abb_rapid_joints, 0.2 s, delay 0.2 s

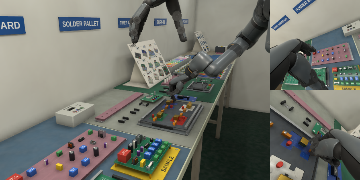R joints -15 64 -33 129 -1 -73 87, 401 -328 38, -3 -5 -100, 86 -51 0, 0, tips 42 82 85, 24 55 123, 6 36 73, -12 33 68. L joints 54 64 -37 132 57 -96 68, 534 140 363, 0 0 -100, -100 0 0, 96, tips 17 13 122, 29 -106 123, 6 -107 125, -18 -107 121. Torso joints 709. Base. Camera 583 706 401, 2 -96 -30, -100 -2 -1
T_ROB_R: MoveAbsJ [-15.5,63.7,-33.1,129.1,-0.9,-72.8,87.5], vmax, fine, tool0;
T_ROB_R: g_MoveTo 0.0;
T_ROB_R: Set_thumb [42.2,81.7,85.3];
T_ROB_R: Set_index [24.2,54.6,123.1];
T_ROB_R: Set_middle [5.6,36.1,72.6];
T_ROB_R: Set_ring [-12.4,33.1,67.9];
T_ROB_L: MoveAbsJ [54.5,63.7,-37.1,131.6,56.8,-95.5,68.0], vmax, fine, tool0;
T_ROB_L: g_MoveTo 96.0;
T_ROB_L: Set_thumb [16.9,12.6,122.0];
T_ROB_L: Set_index [29.1,-106.0,123.5];
T_ROB_L: Set_middle [5.6,-106.9,124.6];
T_ROB_L: Set_ring [-18.0,-107.0,121.0];
Set_torso [708.5];
Set_base [0.0,0.0,0.0];

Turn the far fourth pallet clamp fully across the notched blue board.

T_ROB_R: MoveAbsJ [-18.3,67.0,-28.1,134.2,2.7,-74.8,86.6], vmax, fine, tool0;
T_ROB_R: Set_thumb [42.4,81.6,85.4];
T_ROB_R: Set_index [23.5,49.2,121.1];
T_ROB_R: Set_middle [5.6,36.5,72.7];
T_ROB_R: Set_ring [-12.8,33.3,68.0];
T_ROB_L: MoveAbsJ [54.5,63.6,-37.2,131.5,56.8,-95.5,67.9], vmax, fine, tool0;
Set_base [-0.1,0.0,0.0];
